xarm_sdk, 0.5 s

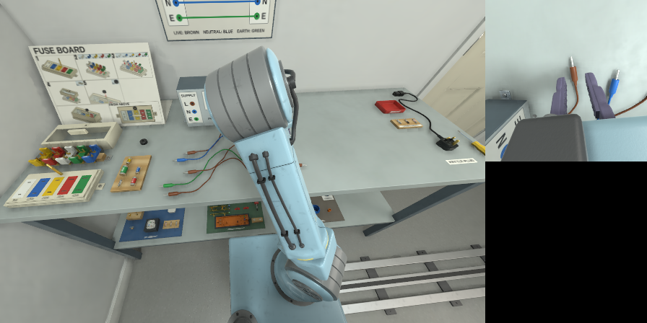R 517 -28 901, 8 -41 -91, -98 -18 0, 27. Camera 15 178 1330, 62 -5 -78, -9 -100 0
arm.set_servo_cartesian([516.6, -28.1, 901.2, -179.9, -24.9, -79.7])
arm.set_gripper_position(319)

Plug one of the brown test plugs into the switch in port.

arm.set_servo_cartesian([516.2, -29.4, 885.7, -179.9, -23.7, -80.8])
